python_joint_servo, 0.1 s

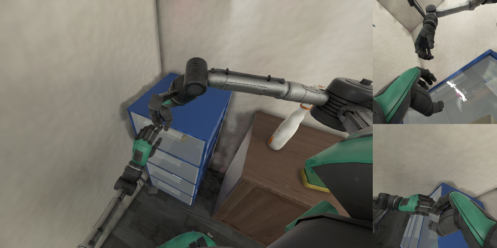R joints 74 61 -71 126 62 -66 42, 448 -119 298, -7 5 -100, 90 43 -4, 20, tips 15 30 124, 21 64 125, 4 64 126, -12 65 122, -28 67 109. L joints 21 4 -42 60 -4 51 20, 506 -119 182, 62 -77 -15, -10 11 -99, 54, tips 15 -18 124, 21 -88 125, 4 -86 126, -13 -76 122, -27 -78 109. Torso joints 267. Base. Head -25 41. Camera 120 -37 656, 61 -32 -72, -42 -91 4
right.servo_j([1.292, 1.060, -1.245, 2.192, 1.084, -1.157, 0.731])
right.gripper.move(0.020)
right.move_thumb(0.015, 0.030, 0.124)
right.move_index(0.021, 0.064, 0.125)
right.move_middle(0.004, 0.064, 0.126)
right.move_ring(-0.012, 0.065, 0.122)
right.move_little(-0.028, 0.067, 0.109)
left.servo_j([0.374, 0.062, -0.726, 1.048, -0.075, 0.887, 0.344])
left.gripper.move(0.054)
left.move_thumb(0.015, -0.018, 0.124)
left.move_index(0.021, -0.088, 0.125)
left.move_middle(0.004, -0.086, 0.126)
left.move_ring(-0.013, -0.076, 0.122)
left.move_little(-0.027, -0.078, 0.109)
torso.move(0.267)
base.move(0.000, 0.000, 0.000)
head.move(-0.439, 0.719)

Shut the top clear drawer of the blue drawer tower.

right.move_index(0.021, 0.065, 0.125)
right.move_middle(0.004, 0.065, 0.125)
left.servo_j([0.296, 0.157, -0.714, 1.187, -0.068, 0.871, 0.362])
left.gripper.move(0.044)
left.move_thumb(0.015, -0.019, 0.124)
left.move_index(0.021, -0.077, 0.125)
left.move_middle(0.004, -0.077, 0.125)
left.move_ring(-0.012, -0.076, 0.122)
left.move_little(-0.028, -0.079, 0.109)
